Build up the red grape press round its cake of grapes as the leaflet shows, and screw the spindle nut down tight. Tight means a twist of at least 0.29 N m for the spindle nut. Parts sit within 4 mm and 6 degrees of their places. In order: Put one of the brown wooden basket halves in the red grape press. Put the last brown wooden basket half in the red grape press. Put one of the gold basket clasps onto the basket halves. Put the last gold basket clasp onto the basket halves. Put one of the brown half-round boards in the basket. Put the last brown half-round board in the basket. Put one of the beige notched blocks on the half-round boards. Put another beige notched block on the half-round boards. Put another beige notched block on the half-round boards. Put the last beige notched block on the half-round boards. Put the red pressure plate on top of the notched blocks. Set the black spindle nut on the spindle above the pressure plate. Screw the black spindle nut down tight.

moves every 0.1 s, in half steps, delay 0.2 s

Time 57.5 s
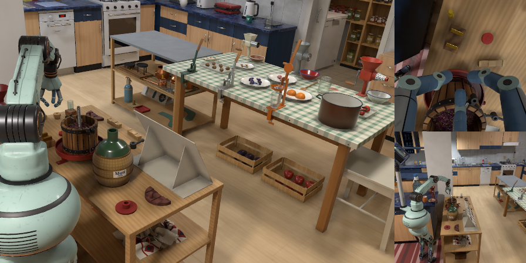C526 R338693687492599509582501557025t500479645i517510644m483510644e360601601

R486558497495566507500t500495502
R486558497495566507500m497502501
R486556497495568505500
R486556497495566505500
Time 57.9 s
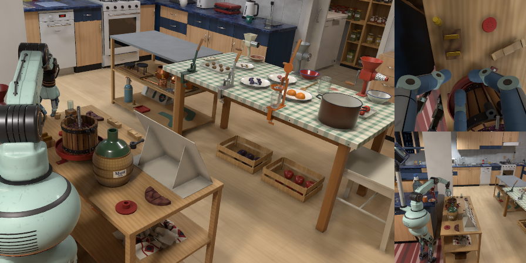C526 R334706686492599508600507506032t500475647i521512646m479512646e358611604

R486556497495566505500
R486556497497566505500
R488556498497558505500
R490554498497548505500
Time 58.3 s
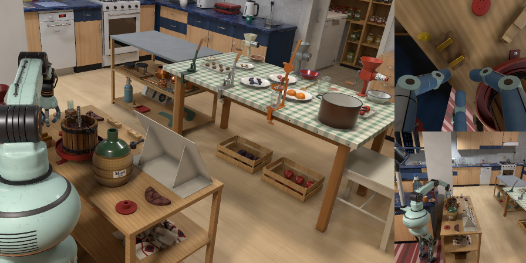C526 R332717686493599507592509462033t500475647i521512646m479512647e356618605

R494546499497530504500
R496536499500514502500
R498520500500504500500
R500506500
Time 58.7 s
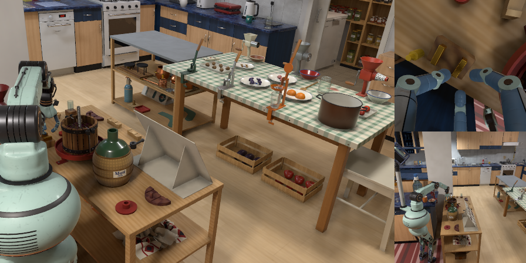C526 R330729685492599507573510432034t500475647i521512646m479513647e355627606

hold
hold
R500516500
R500530500t500506500i496498500m505497500
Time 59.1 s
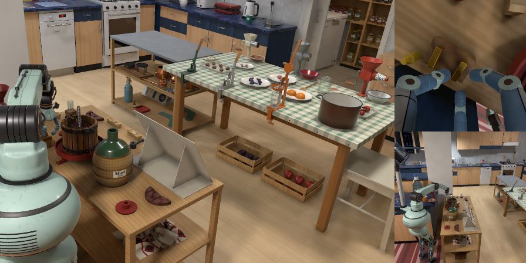C526 R329731685492599507571510431034t500475647i521512646m479513647e355629606

R500536500t500512500i491495500m510494500
R500530500t500511500i490494500m510494500
R500518500t500503498i496498498m504498498
Rt500506496i494496496m507495495
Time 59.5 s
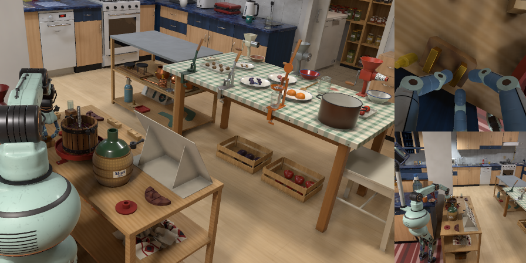C526 R329737685492599507571510431024t500481647i518510646m482510647e354634606

R500502500t500511494i490493493m511493493
R500500502i490493494
R498500502i493494496m507494496
Ri495494497m505494496
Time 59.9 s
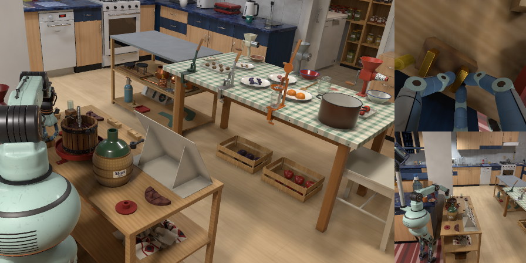C526 R329739685492599507571510431012t500484646i510507644m490507644e354636606

hold
hold
R500482500
R500462500
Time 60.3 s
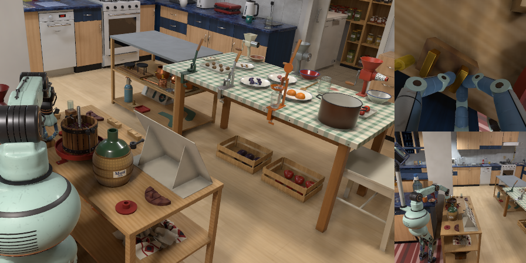C526 R329739685492599507571510431009t500484646i508507643m493507643e354637606

R500434502
R500414500
R503398496
R508392491t500511495m504493497
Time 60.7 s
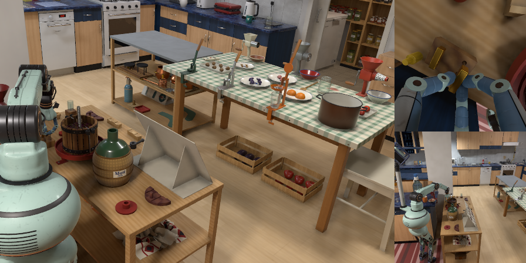C526 R329729686492599508571511431008t500484646i507507643m493507643e354629606

R518394479
R531400467
R546412454
R556426442498498502500
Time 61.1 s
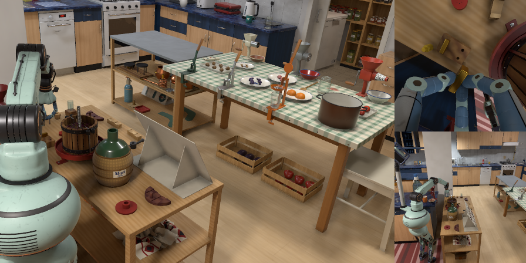C526 R333703681492599508571511431008t500484646i507507643m493507643e357602601

R564438435
R571446430t500510495m505494496
R575454431
R580458434
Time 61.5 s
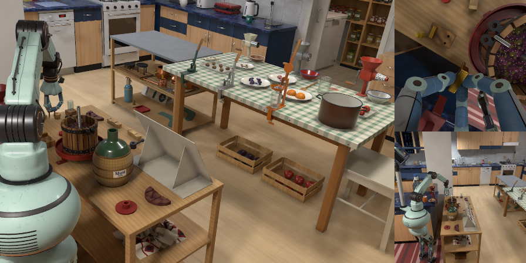C526 R345690670491599508572512431008t500484646i507507643m493507643e363584593

R589466442496500499500
R596474450
R604486459
R608496470
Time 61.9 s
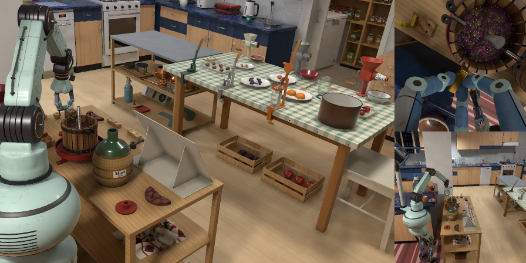C526 R366681655491599507571511431008t500484646i507507643m493507643e375567580

R606506480
R596514490498498500500
R575530494
R547542499
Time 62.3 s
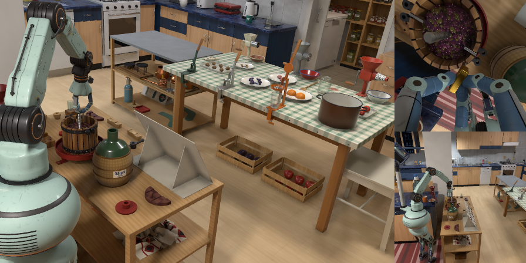C526 R386681651491599507572511431008t500484646i507507643m493507643e382565578

R520542500
R504534501
R500518500
hold
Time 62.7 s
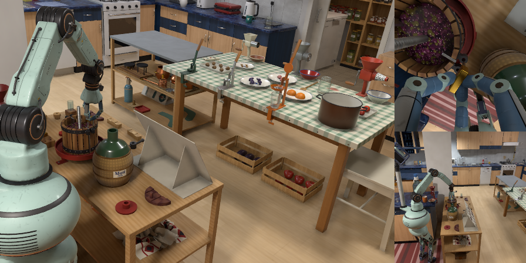C526 R395690650491599506572511432008t500484646i507507643m493507643e388570583

hold
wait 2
R498504500500502500500
R496508499
R496510499500502498500
